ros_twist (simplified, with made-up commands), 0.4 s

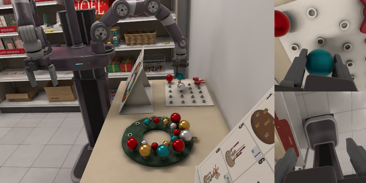R 348 -28 262, 0 0 -100, 0 -100 0, 94. L -65 630 85, 1 0 -100, 45 89 1, 48. Base. Camera 1136 501 616, -88 -12 -46, -9 99 -8

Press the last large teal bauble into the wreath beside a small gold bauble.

right_twist: {linear: {x: 0.001, y: 0.000, z: 0.000}, angular: {x: 0.00, y: 0.00, z: 0.00}}
right_gripper: {position: 0.094}
left_twist: {linear: {x: 0.186, y: -0.057, z: 0.095}, angular: {x: -0.01, y: 0.01, z: 0.00}}
left_gripper: {position: 0.038}
cmd_vel: {linear: {x: 0.000, y: 0.000}, angular: {z: 0.000}}
